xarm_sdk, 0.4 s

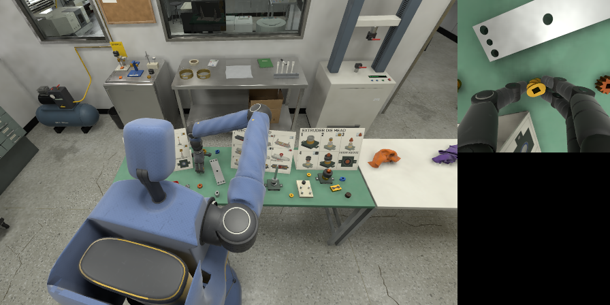R 655 162 802, 0 0 -100, -99 -16 0, 24, tips 0 -23 176, 15 23 178, -15 25 178. Base. Camera -201 -302 2012, 64 19 -74, 25 -97 -3
arm.set_servo_cartesian([655.1, 162.4, 801.9, -179.9, -0.1, -80.6])
arm.set_gripper_position(133)
arm.move_thumb(0.0, -22.7, 176.0)
arm.move_index(15.2, 22.6, 177.6)
arm.move_middle(-15.2, 24.5, 177.6)
base.move(0.0, 0.0, 0.0)

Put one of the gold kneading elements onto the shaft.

arm.set_servo_cartesian([654.9, 162.7, 823.7, -179.9, -0.1, -80.6])
arm.set_gripper_position(50)
arm.move_thumb(0.0, -15.2, 173.6)
arm.move_index(15.2, 17.2, 176.2)
arm.move_middle(-15.2, 19.2, 176.2)
base.move(0.0, 0.1, 0.0)
